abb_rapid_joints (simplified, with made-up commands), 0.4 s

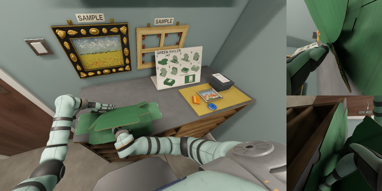R joints 25 13 -63 115 8 -102 36, 375 8 10, 54 -41 -74, 61 79 0, 61, tips 12 -11 103, 13 89 104, 5 36 62. L joints 36 12 -2 78 90 -103 -66, 540 117 22, 42 -18 -89, 26 96 -7, 25, tips 39 -87 62, 23 -121 81, 4 -129 86. Torso joints 296. Base. Head -18 44. Camera 107 -25 564, 63 -22 -74, -31 -95 2
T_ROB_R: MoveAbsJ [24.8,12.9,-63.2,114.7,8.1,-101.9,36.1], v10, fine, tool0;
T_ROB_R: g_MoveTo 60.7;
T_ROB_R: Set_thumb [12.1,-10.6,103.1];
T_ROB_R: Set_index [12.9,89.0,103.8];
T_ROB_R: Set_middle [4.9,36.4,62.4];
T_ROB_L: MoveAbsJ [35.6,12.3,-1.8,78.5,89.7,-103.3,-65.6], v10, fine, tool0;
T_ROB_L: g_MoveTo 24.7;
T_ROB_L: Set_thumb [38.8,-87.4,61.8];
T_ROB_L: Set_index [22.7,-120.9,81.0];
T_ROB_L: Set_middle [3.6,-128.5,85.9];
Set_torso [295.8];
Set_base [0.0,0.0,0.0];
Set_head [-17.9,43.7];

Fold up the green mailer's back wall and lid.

T_ROB_R: MoveAbsJ [24.8,13.4,-63.6,113.9,7.9,-100.8,36.6], v20, fine, tool0;
T_ROB_R: g_MoveTo 46.0;
T_ROB_R: Set_thumb [30.1,-5.6,103.1];
T_ROB_R: Set_index [20.3,84.7,105.6];
T_ROB_R: Set_middle [4.8,36.4,62.3];
T_ROB_L: MoveAbsJ [37.3,12.6,-1.9,76.2,89.8,-103.6,-64.6], v30, fine, tool0;
T_ROB_L: g_MoveTo 31.6;
T_ROB_L: Set_thumb [57.4,-81.1,62.0];
T_ROB_L: Set_index [22.6,-120.8,81.0];
T_ROB_L: Set_middle [3.5,-127.7,86.7];
Set_torso [294.9];
Set_base [-0.1,0.0,0.0];
